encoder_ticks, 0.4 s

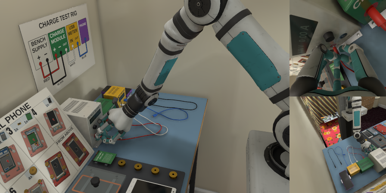R joints 25 41 109 97 35 75, 698 -128 41, 65 32 -69, -76 25 -60, 0, tips 0 0 127, 17 -6 147, 9 8 132, -9 7 133, -18 -6 147. Torso joints 647. Base. Camera 272 520 647, 30 -81 -50, -94 -33 -4
2330,2511,3292,3156,2446,2901,0,0,0,127,17,-6,147,9,8,132,-9,7,133,-18,-6,147,647,0,0,2048

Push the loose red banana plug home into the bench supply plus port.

2328,2518,3295,3228,2455,2843,0,0,1,126,17,-5,146,3,4,126,0,0,126,-17,-6,147,647,0,0,2048
